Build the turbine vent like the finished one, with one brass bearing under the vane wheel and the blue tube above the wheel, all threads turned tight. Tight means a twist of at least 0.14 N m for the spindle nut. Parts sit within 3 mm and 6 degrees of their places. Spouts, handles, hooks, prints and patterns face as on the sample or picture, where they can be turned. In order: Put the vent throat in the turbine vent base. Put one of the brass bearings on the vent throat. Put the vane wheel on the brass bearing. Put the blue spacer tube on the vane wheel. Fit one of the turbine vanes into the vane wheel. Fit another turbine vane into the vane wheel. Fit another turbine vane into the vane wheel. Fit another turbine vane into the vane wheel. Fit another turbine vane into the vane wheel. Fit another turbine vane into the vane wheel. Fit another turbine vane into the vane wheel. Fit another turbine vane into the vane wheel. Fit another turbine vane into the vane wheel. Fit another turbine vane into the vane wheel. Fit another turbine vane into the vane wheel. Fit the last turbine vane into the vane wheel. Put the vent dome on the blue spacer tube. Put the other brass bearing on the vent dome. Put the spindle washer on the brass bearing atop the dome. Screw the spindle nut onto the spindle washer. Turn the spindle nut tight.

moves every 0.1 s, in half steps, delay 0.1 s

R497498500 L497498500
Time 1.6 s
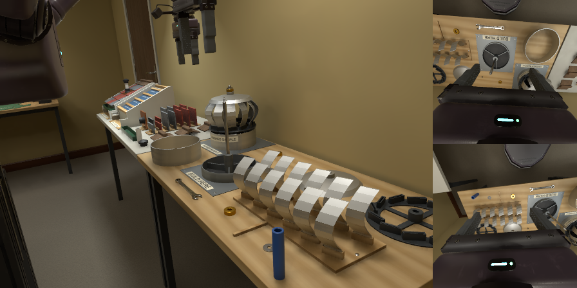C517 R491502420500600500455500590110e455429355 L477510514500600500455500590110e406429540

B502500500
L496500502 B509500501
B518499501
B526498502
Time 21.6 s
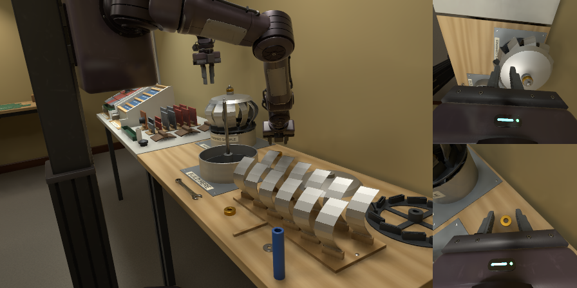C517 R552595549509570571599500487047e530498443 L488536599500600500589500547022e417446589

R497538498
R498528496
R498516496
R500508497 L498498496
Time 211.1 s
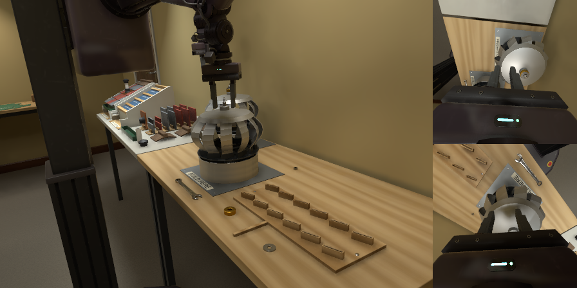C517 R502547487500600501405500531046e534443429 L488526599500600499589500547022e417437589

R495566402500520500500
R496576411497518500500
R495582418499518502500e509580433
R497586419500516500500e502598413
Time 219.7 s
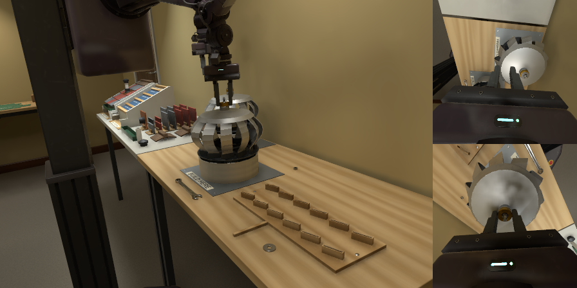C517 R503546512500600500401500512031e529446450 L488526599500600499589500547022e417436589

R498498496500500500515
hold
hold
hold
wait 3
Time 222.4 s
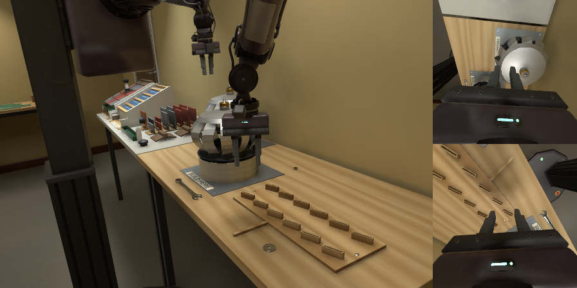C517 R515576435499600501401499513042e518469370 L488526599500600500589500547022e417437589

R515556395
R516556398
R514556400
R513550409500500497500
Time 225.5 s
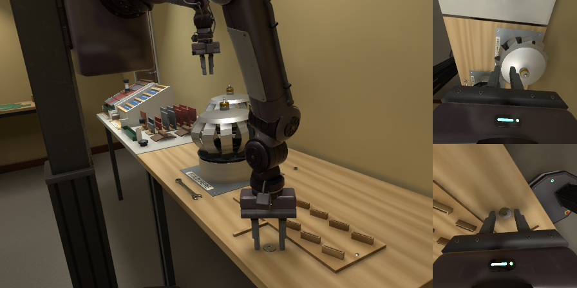C517 R520605400500600500401500513041e506473360 L488526599500600500589500547022e417436589

hold
hold
hold
hold
R498490499
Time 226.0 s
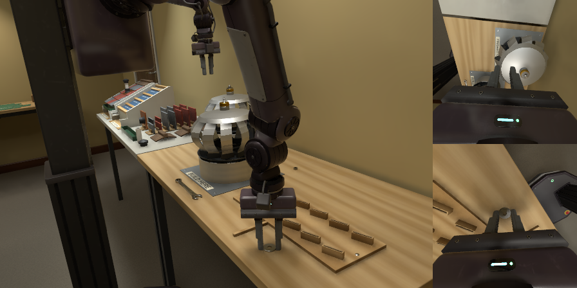C517 R520605400500600500401500513026e506473360 L488526599500600500589500547022e417436589

R499478502
R497464518
R491456538
R489448563
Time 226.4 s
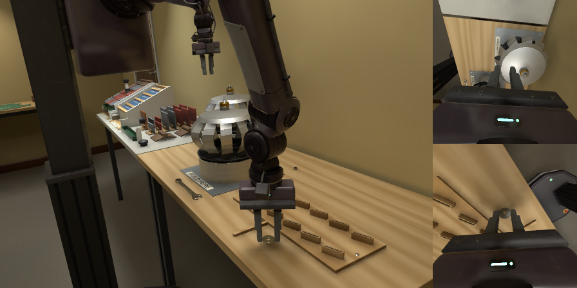C517 R520599404500600500401500513026e504471358 L488526599500600500589500547022e417436589

R486444583
R487440596
R484438599
R484438599e559510551
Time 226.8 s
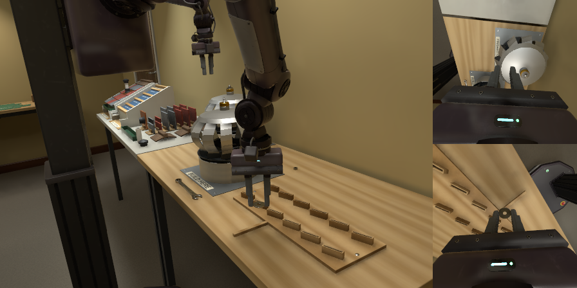C517 R517585424500600500401500513026e510472363 L488526599500600500588500547022e417436589

R484438599
R484438599
R481438599
R481438599e565500596
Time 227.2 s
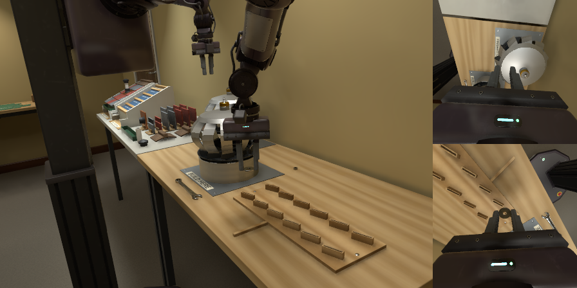C517 R514572446500600500401500512026e524474379 L488526599500600500589500547022e417436589

R482438598e563472615
R483438601e560440622
R484438599502500501500e540416627 Le506496499
R482438598e522422618
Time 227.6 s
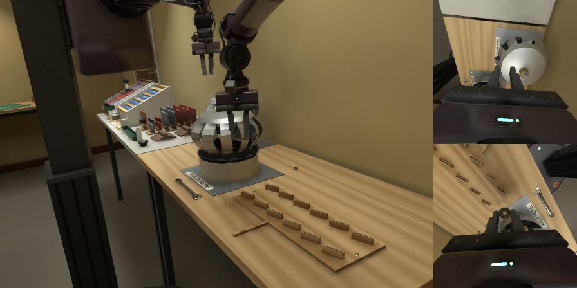C517 R510558468500600500401500512026e536462405 L489526599500600500589500547022e417436589

R484436596e505426610
R482436598e491420609
R484438599500500500500e484430599
R484442599e478458594
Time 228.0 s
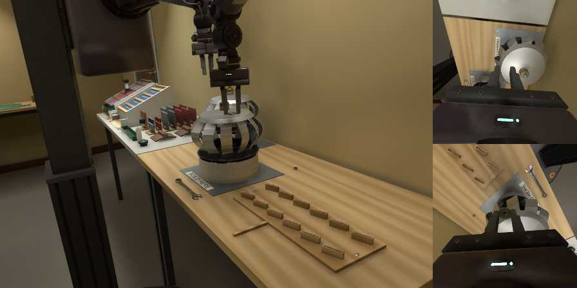C517 R507544491500600500401500513026e535446429 L488526599500600500589500547022e417436589

R484448599e470456588
R486462590e466462580
R487476576e470484568
R491488554e480498548
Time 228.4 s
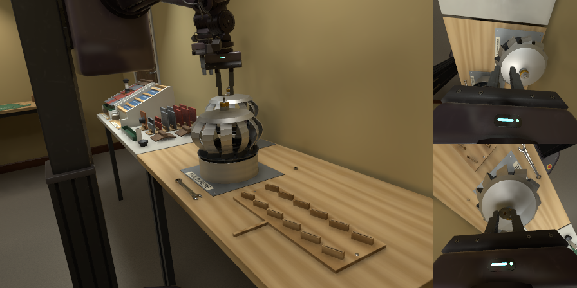C517 R504536511500600499401500513026e528439447 L488526600500600499588501547022e417436589

R494496531
R496498512
hold
hold
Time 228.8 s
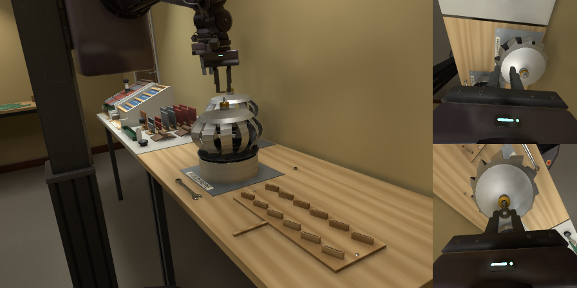C517 R503535516500600500401500512026e527439451 L488526599500600500589500547022e417436589

R500500497
R500500497
hold
hold
hold
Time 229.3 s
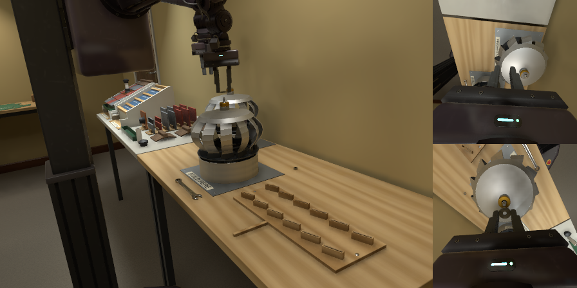C517 R503535516500600500401500512026e527439451 L488526599500600499588500547022e417436589

R499498494
R501498493
hold
hold
hold
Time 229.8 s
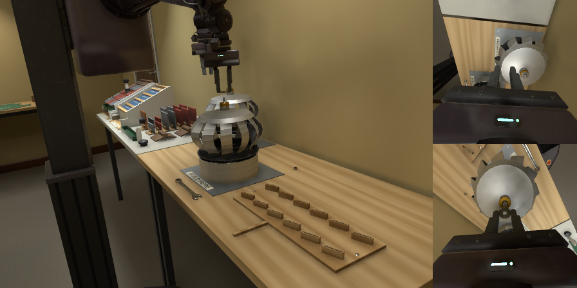C517 R503535515500600500401500513026e527439450 L488526599500600499589500547022e417436589

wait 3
R498500493
R497502490
R496504489
R497504488
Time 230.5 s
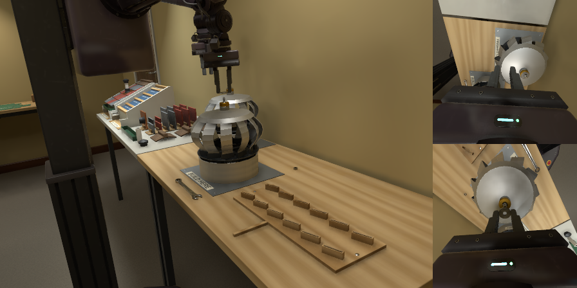C517 R503536514500600500401500512026e527439449 L488526599500600499589500547022e417436589

R499504489
R499504489
R497506490
R496508495
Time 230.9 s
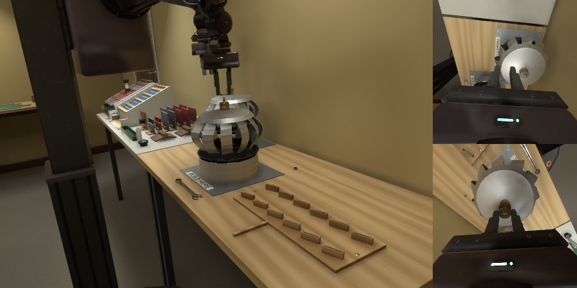C517 R503537512500600500401500513026e528440448 L488526599500600499589500547022e417436589

R497508498
R500510497
R500510497
R500510497
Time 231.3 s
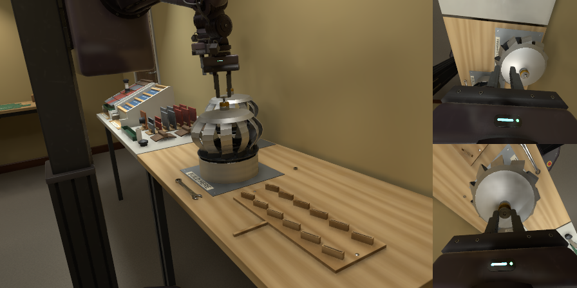C517 R503540513500600500401500512026e528441449 L488526599500600499589500547022e417436589

R500510497
R498508496
R498508496
R498508496
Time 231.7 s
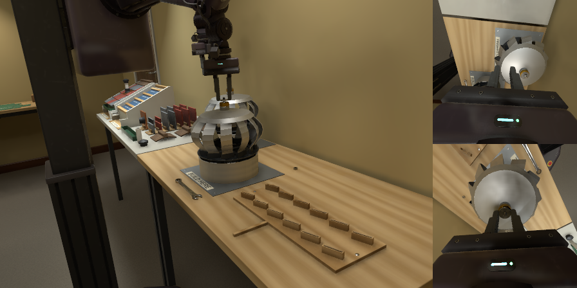C517 R503542512500600500401500513026e529443450 L488526599500600500589500547022e417436589

R500506497
hold
hold
R500502497500500500514
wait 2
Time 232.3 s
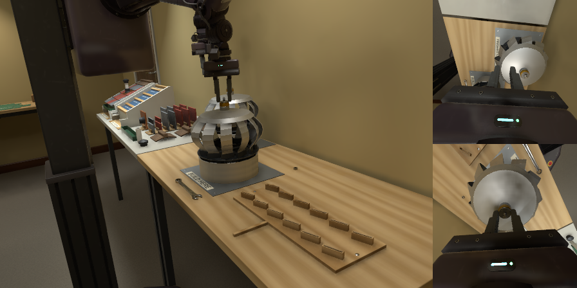C517 R503543513500600500401500512026e529443450 L488526599500600500589500547022e417436589

hold
hold
hold
hold
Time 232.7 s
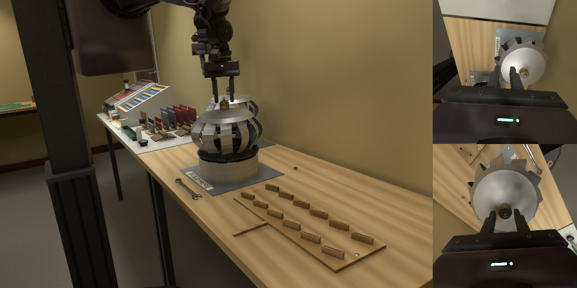C517 R503543513500600500401500512040e529443450 L488526599500600499589501547022e417436589

hold
hold
hold
R500486497
R500474497500496500500
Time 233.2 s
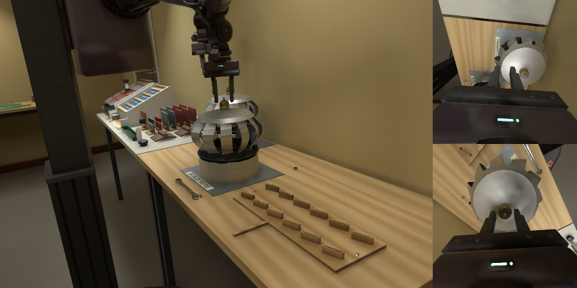C517 R503543513500600500401500512040e529443450 L488526599500600499588500547022e417436589

R506466495500480500500
R518464493500462500487e494470488
R526476495502446501500e493472489
R532492494502436501500e495478491
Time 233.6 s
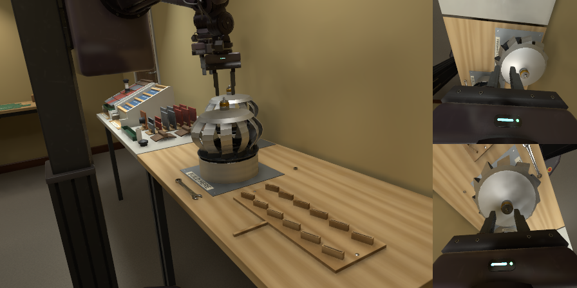C517 R506536512500600500400500492040e528437447 L488526599500600499589500547022e417436589

R535500494501432498500e494484495
R535504494501430498500e494486498
R534508496500430500500e494488501
R534512496500432500500
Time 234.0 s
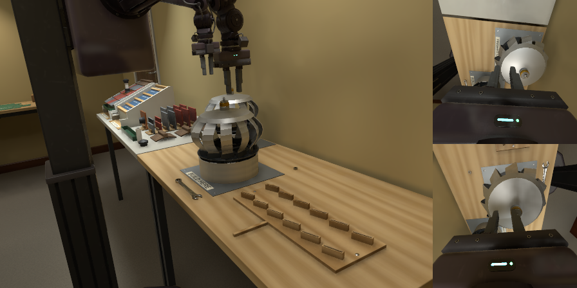C517 R513536512500600500418500443027e527433445 L488526599500600499589501547022e417436589

R533516493501432498500
R533520493501430498500
R535522494500430500500
R534522496500432500500e492496514
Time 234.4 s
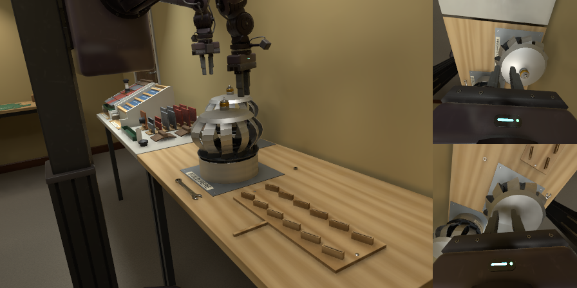C517 R521540511500600500458500409027e526433446 L488526599500600500589500547022e417436589

R532522494501430498500
R532522494501430498500e506516505
R533522493500432500500e520536498
R536524493500432500500e521542496
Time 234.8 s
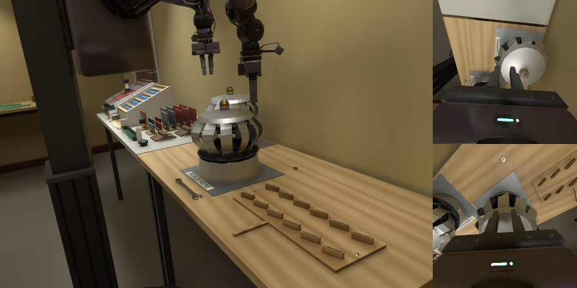C517 R529546511500600500510500400027e527435447 L488526600500600499588500547022e417436589

R535524494502430501500e515534497
R532524494503430500500e512532501
R532524494501430498500e512534501
R532528494501430498500e511540506
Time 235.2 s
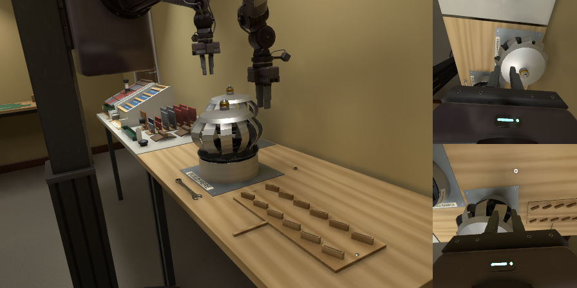C517 R537551510500600500559500419027e530442445 L488526599500600500589500547022e417436589

R534536496500430500500e509544507
R535544494500432500500e509550507
R532554494501432498500e508554509
R532564494501430498500e505560514
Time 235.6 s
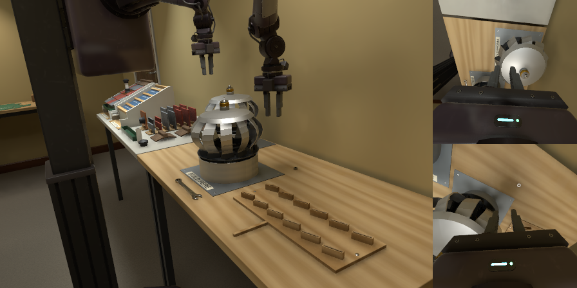C517 R544560509499600500591500459027e532452446 L488526599500600499589500547022e417436589

R532572494501430498500e503566515
R534576496501430498500e498574519 Le507502501
R534578496501430498500e492578519
R532578494500432500500e486582522
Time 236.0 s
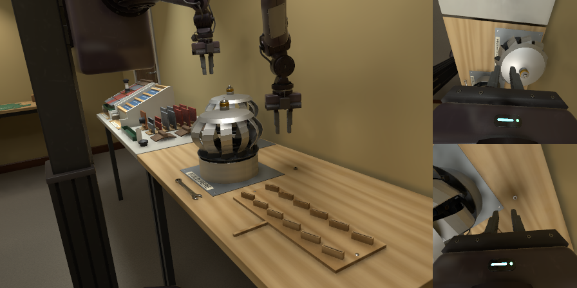C517 R552577509500600500599500512027e532468449 L488526599500600500589500547022e417437590

R531570496500436500500e478572526
R526564492501442498500e478562528
R518546496501456498500e476546524
R511528496501474498500e482532519
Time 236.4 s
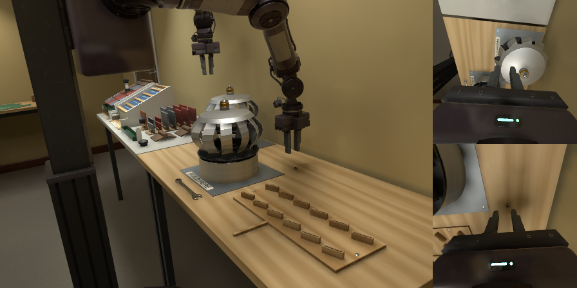C517 R559593508500600500584500554027e528481454 L488526600500600500589500547022e417436590

R505510496500488500500
hold
hold
R498498496
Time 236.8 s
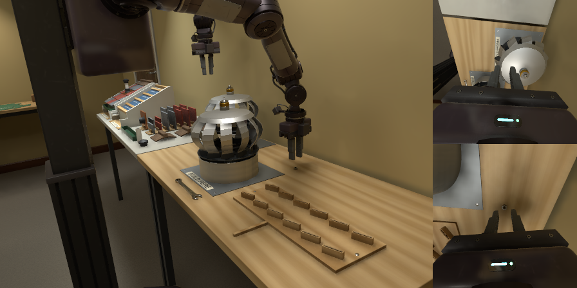C517 R560595508500600500579500561027e527482455 L488526599500600499589500547022e417436590

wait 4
R495496496
hold
R498498496
hold
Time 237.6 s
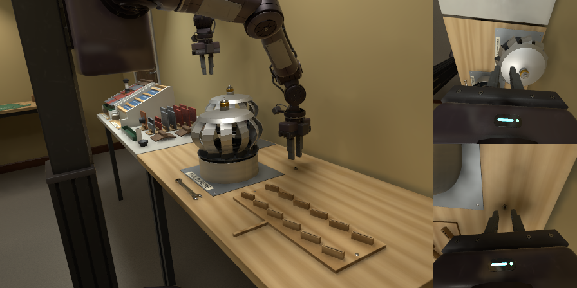C517 R560595508500600500579500561027e527482455 L488526599500600499589500547022e417436590

hold
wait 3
R498510496
R498522496501498498500
R496536495
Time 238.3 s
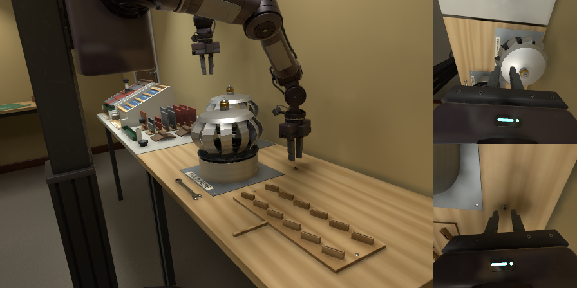C517 R560598508500600500579500562027e526484456 L488526599500600500589500547022e417436590

R498542496
R497532498
R498516496
R499506494
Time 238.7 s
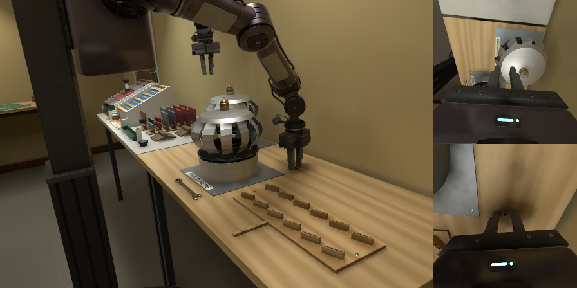C517 R560605508500600500578500562027e522490459 L488526600500600499589500547022e417436590

hold
hold
R497498498500500500473
hold
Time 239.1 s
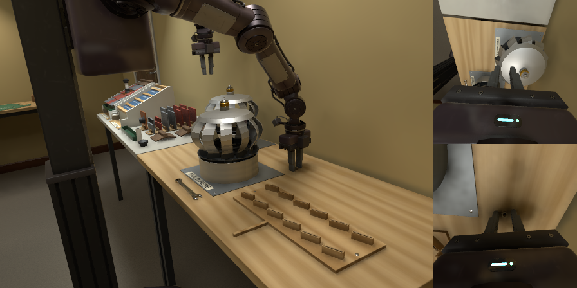C517 R560605508500600500579500562027e522491459 L488526599500600500589500547022e417436590

hold
hold
hold
hold
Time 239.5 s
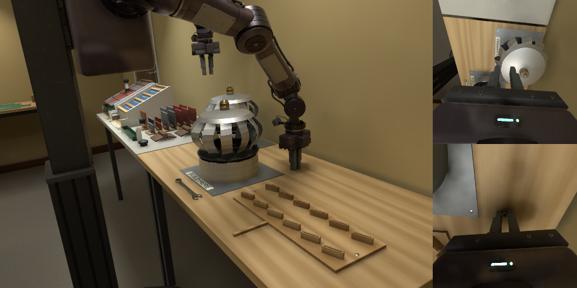C517 R560605508500600500578500562012e521491459 L488526599500600499589500547022e417436590

hold
hold
R496484495
R495468494
R486442495
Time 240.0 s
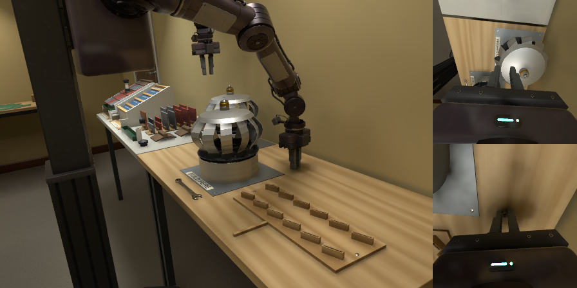C517 R559602508501600500578500562012e524487457 L488526600500600499589501547022e417436590

R472418496
R460398497
R452388496
R451384498
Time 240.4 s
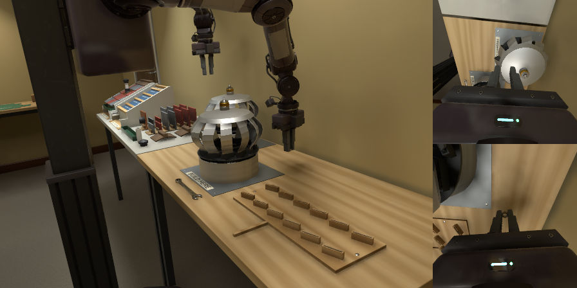C517 R552581508501600501578499562012e533471447 L488526599500600499589501547022e417436590

R450384499
R444386500
R440392499
R427402499
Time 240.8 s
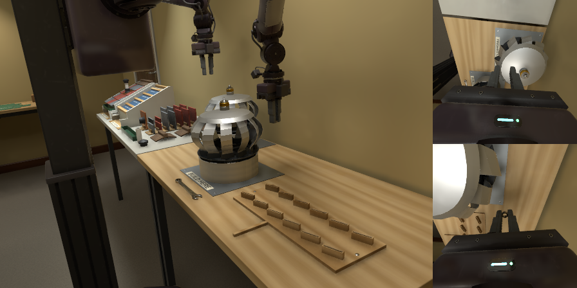C517 R540556509501600501578499562012e535456440 L488526599500600499589501547022e417437590

R410414501e492446497
R398426502e487442507
R392438502e481444518
R398454502e480452522
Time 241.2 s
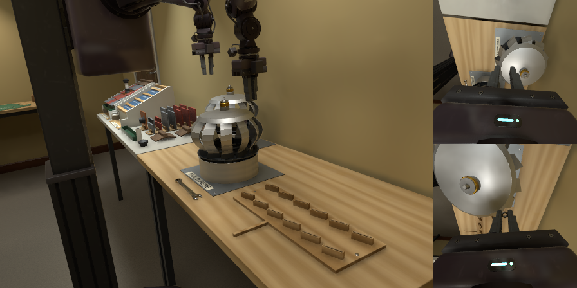C517 R519540509501600500578499562012e532444441 L488526599500600499589501547022e417437590

R410468501e483472525
R437482499e491490518
R461492498e495498514
R482498497
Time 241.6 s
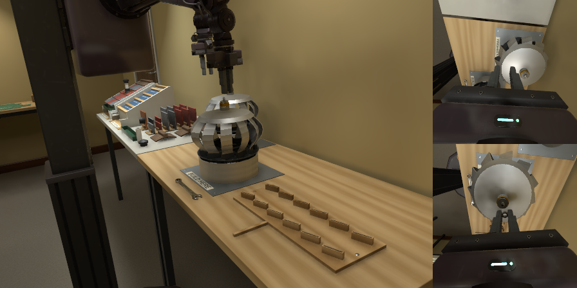C517 R504535510501600500578500562012e529440445 L488526599500600499589500547022e417437589

R494500498
hold
hold
hold
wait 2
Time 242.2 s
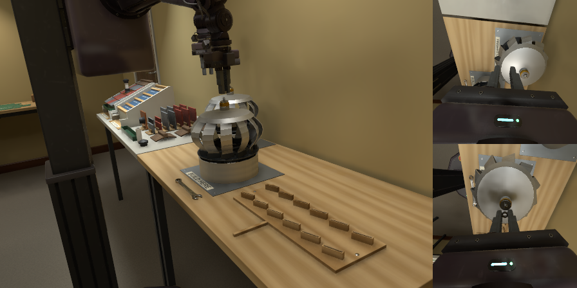C517 R504535510500600500578500562012e529440445 L488526599500600499589500547022e417437589

hold
R501500498
hold
hold
R498498496
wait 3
